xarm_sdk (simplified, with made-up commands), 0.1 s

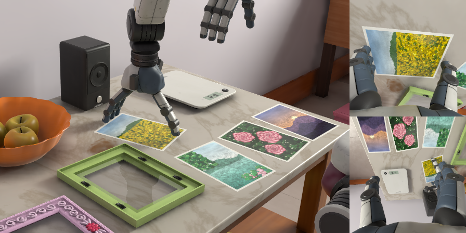R 563 37 244, 0 0 -100, 0 100 0, 126, tips 0 -75 145, 23 74 147, 0 74 147, -23 74 147. L 679 198 21, 0 0 -100, -97 -25 0, 126, tips 0 84 140, 23 -83 142, 0 -83 142, -23 -83 142. Camera -129 1106 598, 56 -71 -42, -77 -64 5
right.set_servo_cartesian([563.1, 37.2, 243.7, 180.0, 0.0, 180.0])
right.set_gripper_position(850)
right.move_thumb(0.0, -75.3, 145.1)
right.move_index(23.0, 73.6, 146.7)
right.move_middle(0.0, 73.6, 146.7)
right.move_ring(-23.0, 73.6, 146.7)
left.set_servo_cartesian([678.6, 197.7, 20.6, -179.9, -0.2, -75.7])
left.set_gripper_position(850)
left.move_thumb(0.0, 84.3, 139.5)
left.move_index(23.0, -83.2, 141.5)
left.move_middle(0.0, -83.2, 141.5)
left.move_ring(-23.0, -83.2, 141.5)

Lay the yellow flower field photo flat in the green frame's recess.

right.set_servo_cartesian([563.0, 37.2, 243.9, 180.0, 0.0, 180.0])
left.set_servo_cartesian([680.1, 198.7, 12.4, -179.8, -0.1, -75.6])
left.move_index(23.0, -83.1, 141.6)
left.move_middle(0.0, -83.1, 141.6)
left.move_ring(-23.0, -83.1, 141.6)
